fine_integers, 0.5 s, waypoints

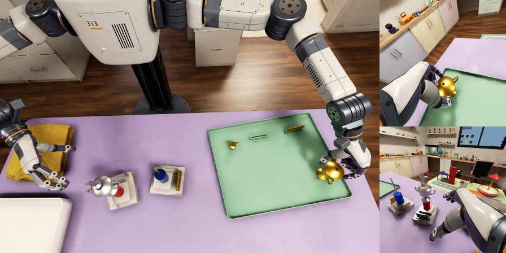R 553 -111 161, 5 61 -79, 96 19 21, 96, tips 15 -12 123, 21 106 124, 4 106 125, -13 107 122, -28 104 102. L 559 720 73, 20 -16 -97, -61 -80 0, 40, tips 15 -8 124, 15 -84 125, 6 -43 74, -9 -40 66, -21 -39 59. Base. Camera 702 288 700, -44 -5 -89, 0 100 -6
55331,-11095,16087,-16327,-21321,-7690,9600,1496,-1205,12306,2107,10565,12424,397,10633,12532,-1252,10669,12163,-2811,10436,10222,55913,71971,7273,28738,-9692,3737,4045,1512,-816,12434,1539,-8372,12524,640,-4349,7443,-946,-4031,6562,-2091,-3908,5910,0,0,0

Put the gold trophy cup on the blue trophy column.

55321,-11088,16098,-16323,-21321,-7693,9600,1492,-1200,12307,2112,10562,12425,393,10631,12533,-1256,10666,12164,-2814,10434,10224,55977,71952,6703,28856,-9609,3776,2982,1506,-1546,12433,1490,-7711,12527,642,-4334,7374,-949,-4031,6563,-2070,-3908,5919,1,4,0
